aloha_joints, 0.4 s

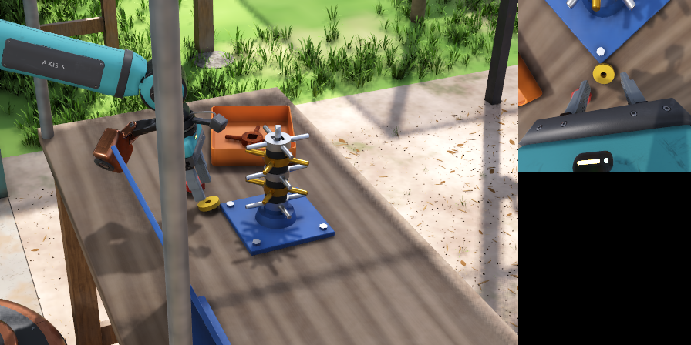R joints 19 -11 117 -4 56 -167, 568 -185 53, 25 -15 -96, -50 -87 0, 56. Camera 103 -1528 951, 34 78 -52, 92 -40 1
[0.326, -0.184, 2.047, -0.070, 0.986, -2.915, 0.50]

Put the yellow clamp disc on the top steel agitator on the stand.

[0.319, -0.157, 2.081, -0.100, 0.922, -2.820, 0.50]
